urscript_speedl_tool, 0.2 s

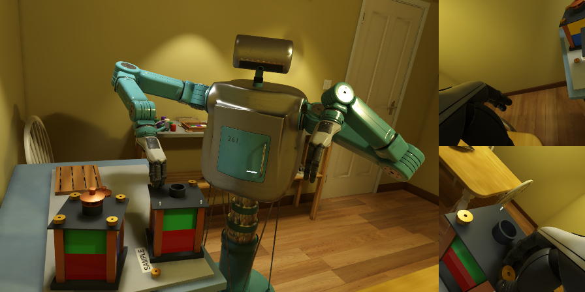R -151 405 877, -1 100 1, 52 1 -86, 18, tips 15 30 124, 24 64 125, 6 63 125. L 288 284 801, 0 100 0, 42 0 91, 96, tips 15 12 123, 21 -106 124, 4 -106 125. Base. Camera 1384, 3 29 96, 99 -11 0

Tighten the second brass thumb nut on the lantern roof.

speedl(in_tool([0.002, -0.001, 0.004, -0.02, 0.01, 1.35]), a=5) # right
rq_move(246) # right
set_thumb([0.000, 0.000, 0.000]) # right
set_index([0.000, 0.000, 0.000]) # right
set_middle([0.000, 0.000, 0.000]) # right
speedl(in_tool([0.000, 0.000, 0.000, 0.00, 0.00, 0.00]), a=5) # left
rq_move(0) # left
set_thumb([0.000, 0.000, 0.000]) # left
set_index([0.000, 0.000, 0.000]) # left
set_middle([0.000, 0.000, 0.000]) # left
set_base([0.000, 0.000, 0.00])
